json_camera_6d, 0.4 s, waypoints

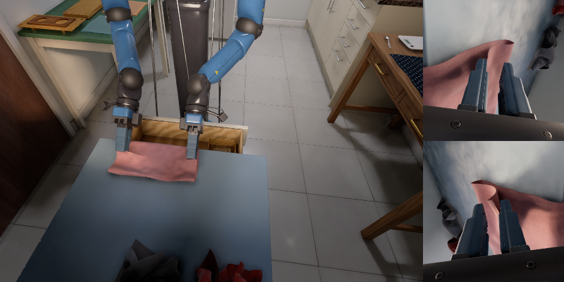R -284 21 725, -10 99 -7, 4 7 100, 18. L -62 44 713, -10 99 -7, -4 -8 -100, 18. Base. Camera 727, 3 -65 -76
{"right": {"position": [-0.284, 0.021, 0.725], "rotation": [-0.994, -0.098, 0.046, 0.039, 0.069, 0.997], "gripper": 0.018}, "left": {"position": [-0.062, 0.044, 0.713], "rotation": [0.994, 0.093, -0.052, -0.045, -0.077, -0.996], "gripper": 0.018}, "base": [0.000, 0.000, 0.000]}

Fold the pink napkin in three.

{"right": {"position": [-0.281, -0.018, 0.734], "rotation": [-0.994, -0.101, 0.048, 0.036, 0.112, 0.993], "gripper": 0.036}, "left": {"position": [-0.056, 0.005, 0.723], "rotation": [0.994, 0.099, -0.056, -0.044, -0.119, -0.992], "gripper": 0.035}, "base": [0.000, 0.000, 0.000]}
